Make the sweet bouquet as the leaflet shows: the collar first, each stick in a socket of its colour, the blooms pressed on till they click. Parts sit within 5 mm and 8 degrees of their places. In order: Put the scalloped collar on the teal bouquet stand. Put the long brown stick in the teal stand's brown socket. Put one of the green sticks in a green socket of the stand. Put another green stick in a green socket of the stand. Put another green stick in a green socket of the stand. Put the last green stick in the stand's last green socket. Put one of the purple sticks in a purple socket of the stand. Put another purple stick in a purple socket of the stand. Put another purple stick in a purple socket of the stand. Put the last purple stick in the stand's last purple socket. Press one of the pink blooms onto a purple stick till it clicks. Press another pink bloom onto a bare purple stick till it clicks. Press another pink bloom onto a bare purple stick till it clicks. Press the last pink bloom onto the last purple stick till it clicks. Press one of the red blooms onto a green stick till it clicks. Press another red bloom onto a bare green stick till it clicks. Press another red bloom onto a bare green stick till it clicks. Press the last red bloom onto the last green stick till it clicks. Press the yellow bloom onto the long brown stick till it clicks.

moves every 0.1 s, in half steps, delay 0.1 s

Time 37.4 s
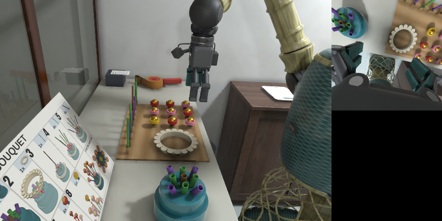C527 R526568417500600500500500600112e588466509

hold
R502500502 B500500501
R504500506 B501500504
R506500508500502500500 B503500508
R506500510 B505500511
R508500512500504500500 B506500514
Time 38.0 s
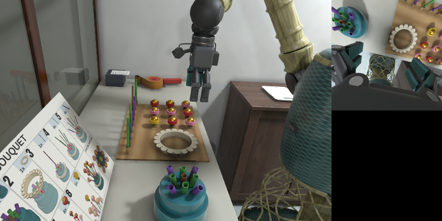C527 R527568416500600500499500600112e587465509

R512500518500504500500 B507500517
R513498524500504500500 B507500520
R510498531500506500500 B508500521
R512500535500506500500 B508500522
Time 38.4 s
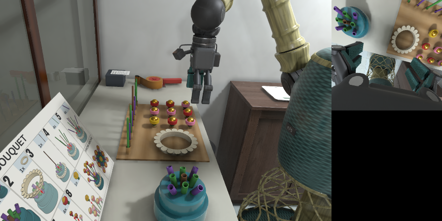C527 R527568413500600500497500600112e584464508

R511500537500508500500e515496531 B508500522
R512500537502508500500e515498532 B508500521
R510500539502508500500e517498530 B508500519
R507500539500508498500e518496529 B507500517
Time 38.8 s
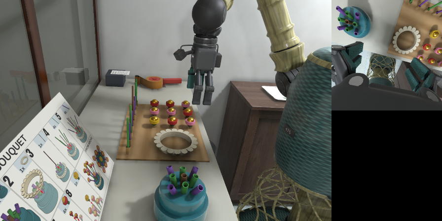C527 R527568411500600500496500600112e579463509

R505498535500506498500e516496527 B506500515
R505498529500506500500e512498524 B504500512
R502500525 B503500508
R500500522500504500500
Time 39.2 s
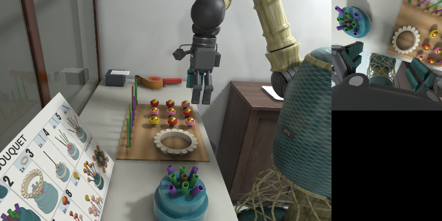C527 R527568412501600500496500600112e577462511

R499500518500504500500
R499498514502504500500
R501498508
R499500504
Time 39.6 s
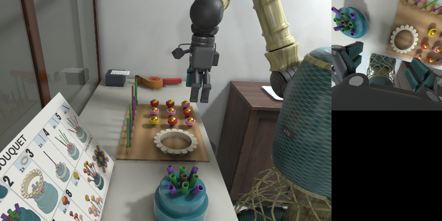C527 R527568416500600500499500600112e577462513

hold
hold
hold
hold
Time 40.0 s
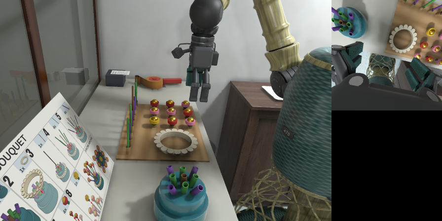C527 R526568416500600500499500600112e578462513

hold
hold
Re496492497
Re494486497
R500502500e493482495
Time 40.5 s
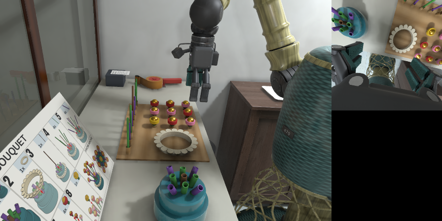C527 R526568416500600500499500600112e578462513

Re491482494
Re491478494
Re489474492
Re488472490
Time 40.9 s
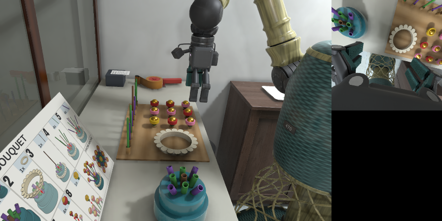C527 R526568417500600500499500600112e576457512

Re486470489
Re484468487
Re484466485
Re484464485
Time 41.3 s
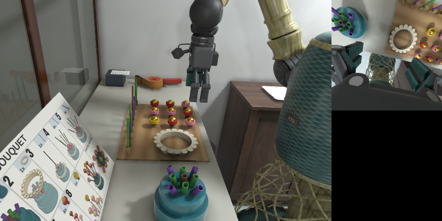C527 R526568416500600501499499600112e573451509

Re483464483
Re483464483
Re483466483
Re483466483
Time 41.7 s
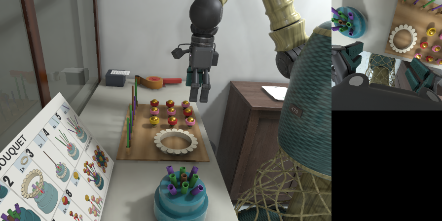C527 R526568416500600501499499600112e569443506

Re483466481
Re484466479
Re483468481
Re483468481
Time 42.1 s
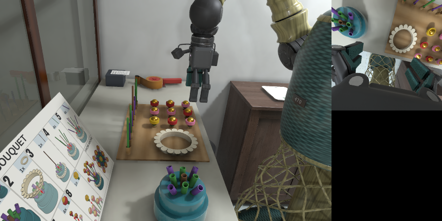C527 R526568416500600501499499600112e565436501

Re482468478
Re482468476
Re482468476
Re485474481
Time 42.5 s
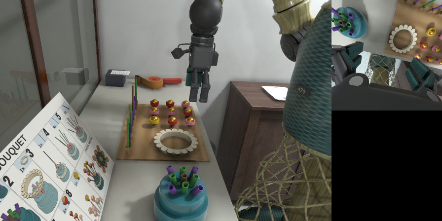C527 R526568416500600501499499600112e561429497

Re489478484
Re490482486
Re492484488
R502498498
